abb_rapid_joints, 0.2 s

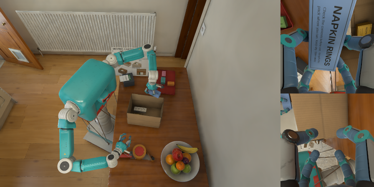R joints 29 59 -33 102 129 -57 151, 425 -182 910, 1 94 -34, -70 -24 -67, 44, tips 0 -29 124, 29 0 123, 0 28 123, -29 0 124. L joints 86 64 -67 109 -79 94 24, 435 230 999, -1 -1 -100, 76 -64 0, 48, tips 0 32 122, 37 0 123, 0 -30 121, -25 0 121. Torso joints 404. Base. Camera 682 -514 2129, -23 50 -83, 90 44 1
T_ROB_R: MoveAbsJ [29.2,59.1,-32.5,102.4,128.6,-57.3,150.6], vmax, fine, tool0;
T_ROB_R: g_MoveTo 43.9;
T_ROB_R: Set_thumb [0.0,-29.0,123.5];
T_ROB_R: Set_index [29.0,0.0,123.2];
T_ROB_R: Set_middle [0.0,28.3,123.2];
T_ROB_R: Set_ring [-29.3,0.0,123.6];
T_ROB_L: MoveAbsJ [86.5,63.8,-66.8,109.0,-79.0,93.8,24.2], vmax, fine, tool0;
T_ROB_L: g_MoveTo 48.0;
T_ROB_L: Set_thumb [0.0,31.7,121.6];
T_ROB_L: Set_index [37.1,0.0,122.6];
T_ROB_L: Set_middle [0.0,-29.7,121.3];
T_ROB_L: Set_ring [-24.8,0.0,120.5];
Set_torso [404.3];
Set_base [0.0,0.0,0.0];

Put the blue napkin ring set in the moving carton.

T_ROB_R: MoveAbsJ [29.2,59.1,-32.5,102.4,128.7,-57.4,150.6], vmax, fine, tool0;
T_ROB_R: g_MoveTo 43.6;
T_ROB_R: Set_thumb [0.0,-29.5,123.3];
T_ROB_R: Set_index [29.1,0.0,123.1];
T_ROB_R: Set_middle [0.0,28.7,123.7];
T_ROB_R: Set_ring [-29.5,0.0,123.4];
T_ROB_L: MoveAbsJ [90.3,52.3,-68.7,99.9,-80.2,94.2,38.5], vmax, fine, tool0;
T_ROB_L: g_MoveTo 32.6;
T_ROB_L: Set_thumb [1.0,15.7,115.6];
T_ROB_L: Set_index [4.7,1.0,108.7];
T_ROB_L: Set_middle [9.0,-8.7,112.3];
T_ROB_L: Set_ring [-18.3,1.5,118.5];
